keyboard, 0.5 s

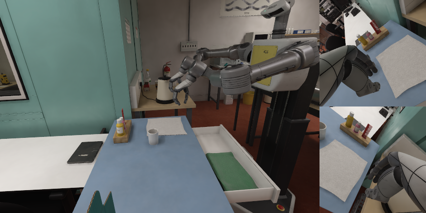R 115 350 1213, 9 100 0, -100 9 -4, 23, tips 15 31 134, 25 70 135, 6 71 136, -11 71 131. L 126 351 966, 9 100 0, 100 -9 5, 24, tips 15 -30 134, 25 -71 135, 7 -71 135, -11 -71 132. Base. Camera 1381, -2 36 93, 100 4 0

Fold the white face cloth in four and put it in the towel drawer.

R> a54 f90 s17 j2 z24 thumb -2 -10 0 index 0 10 0 middle 0 9 0 ring 0 10 0 L> a54 f89 s2 j2 z23 thumb -1 8 0 index 0 -9 0 middle 0 -9 0 ring 0 -9 0
